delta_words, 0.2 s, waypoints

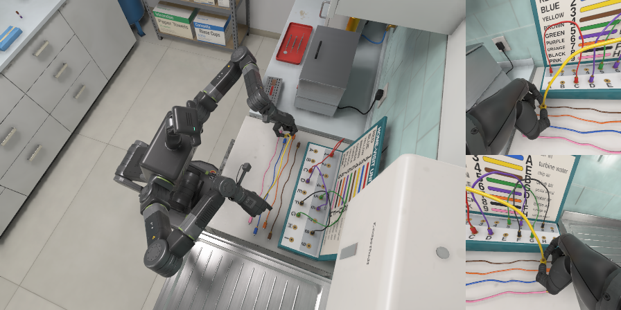R 48 1085 305, 30 92 25, 73 -5 -68, 1, tips 18 34 106, 19 57 108, 6 45 62, -10 44 55, -22 42 50. L 161 1085 597, 9 92 -38, -99 6 -9, 2, tips 16 -35 106, 18 -58 108, 6 -45 62, -10 -44 56, -22 -42 50. Base. Camera 1222, -6 90 43, 100 7 0

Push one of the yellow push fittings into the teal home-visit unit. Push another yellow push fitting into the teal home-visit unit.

R right 20 up 2 away 16 tipaway 7 cw 1 tipright 6 close 1t500511494i502489493m500500501r500500500l501499501 L right 21 up 3 near 30 tipnear 10 ccw 1 close 2t502488493i502512493m500500500r500500500l500500500 B500500500
